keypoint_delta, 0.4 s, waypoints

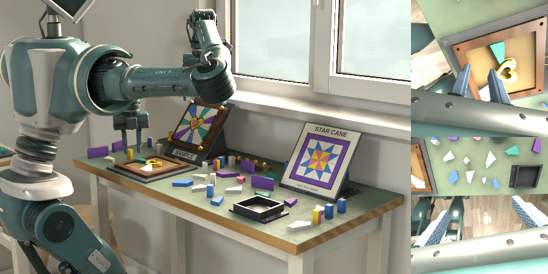R -8 291 1582, 0 100 0, 81 0 -58, 110. L -245 503 1833, 1 100 0, 98 -1 22, 32. Base. Camera 572, 0 25 97, 100 2 0

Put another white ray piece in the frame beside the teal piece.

R499500500501499501501499501 L427503581480502520513500477 B500500500
